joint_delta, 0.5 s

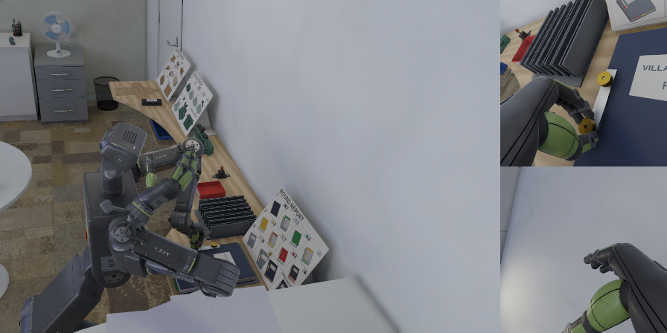R joints 102 45 28 136 70 -103 130, 139 -299 1511, 32 76 56, 75 -56 34, 96, tips 15 -12 123, 21 106 124, 4 106 125, -13 107 122, -28 104 102. L joints 101 12 -123 128 -112 95 -15, 344 99 851, 1 1 -100, -69 -72 -1, 16, tips 16 -31 124, 24 -61 125, 6 -63 125, -10 -40 57, -21 -40 52. Torso joints 391. Base. Camera -91 -1352 2117, 35 80 -50, 93 -34 10

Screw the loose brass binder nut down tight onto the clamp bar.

R497500504502502499499500 L528679400634119290061486t499495499i500503499m500503499r500499499l500499499 T501 B500500500
